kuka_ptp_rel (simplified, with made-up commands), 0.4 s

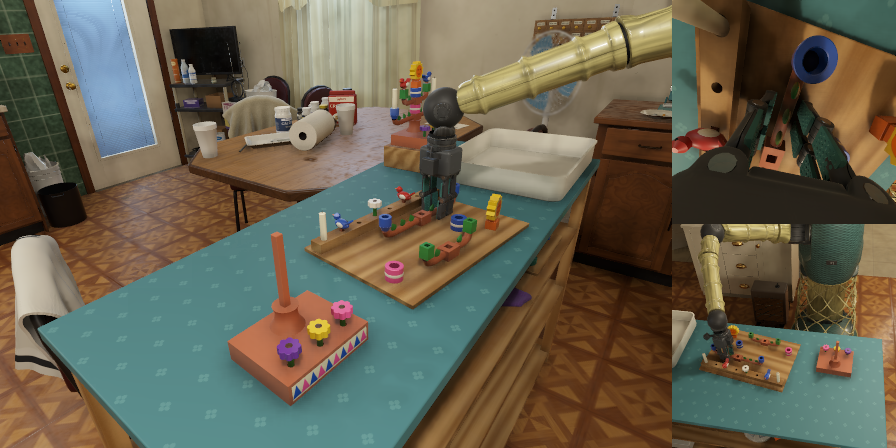R joints 122 50 38 81 -64 -69 -59, 827 -505 29, 0 0 -100, -97 24 0, 31. Torso joints 556. Camera 503 370 436, 52 -73 -44, -83 -56 -5

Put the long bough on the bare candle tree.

GRIP(11.7)
